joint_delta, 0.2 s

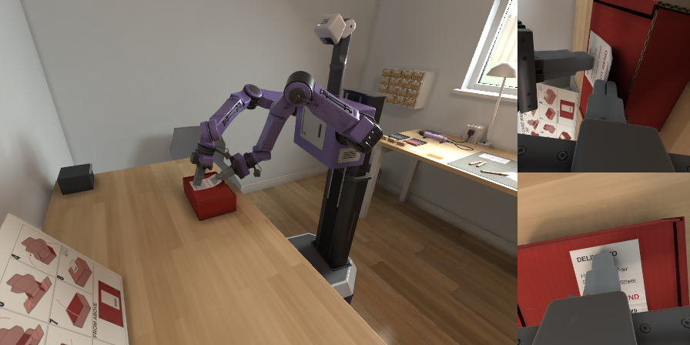R joints 106 -3 60 56 -52 -73 67, 643 40 89, 31 4 -95, 15 -99 0, 0. L joints 128 -14 36 110 26 83 -143, 553 27 89, 92 15 -36, -36 -6 -93, 0. Torso joints 683. Base. Camera 722 930 579, -31 -83 -45, -94 33 3

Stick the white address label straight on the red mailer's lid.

R546543501610485509554500 L501499501500501501499499 B500500500
